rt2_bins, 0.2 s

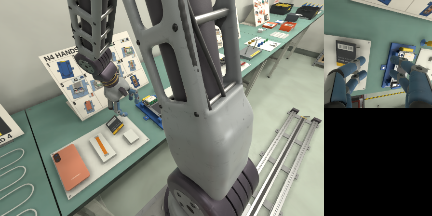R 723 -63 86, 3 -28 -96, 18 -94 28, 54, tips 18 -35 147, 18 35 146, -18 35 146, -18 -35 146. Camera 288 135 519, 53 -48 -70, -67 -74 0

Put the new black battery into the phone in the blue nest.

0 129 163 126 126 122 113 145 128 128 128 128 128 128 128 128 128 128 128 128
